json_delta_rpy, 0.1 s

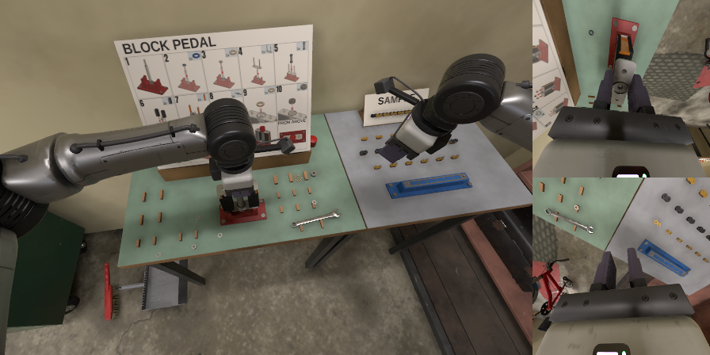R 482 -317 203, 13 11 -98, 67 -75 0, 21. L 470 11 157, 0 0 -100, -100 -1 0, 26. Base. Head -8 60. Camera 226 -10 603, 49 -7 -87, -14 -99 0

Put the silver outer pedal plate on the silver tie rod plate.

{"left": {"position": {"x": 0.0, "y": -0.4, "z": -3.7}, "grip": 0.23}}
